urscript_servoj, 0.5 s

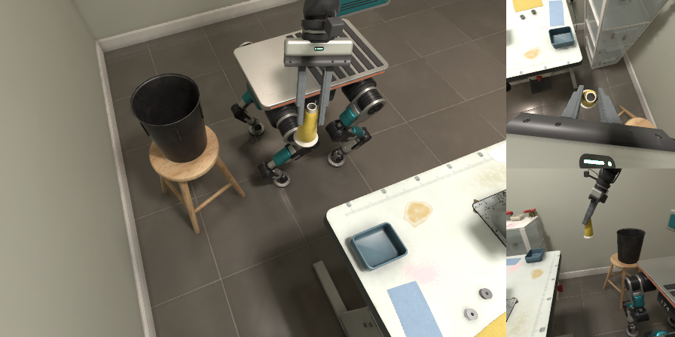R joints -66 28 -8 119 67 8 109, 283 486 923, 19 45 -87, 92 -39 0, 34. Torso joints 206. Camera 539 835 1435, -15 -47 -87, -93 36 -3
servoj([-1.1604, 0.4967, -0.1368, 2.0854, 1.1681, 0.1320, 1.8992])
rq_move(186)
set_torso([0.206])

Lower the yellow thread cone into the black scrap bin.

servoj([-0.5864, 0.4551, 0.2297, 2.2085, 1.1965, -0.0509, 1.8231])
rq_move(193)
set_torso([0.207])
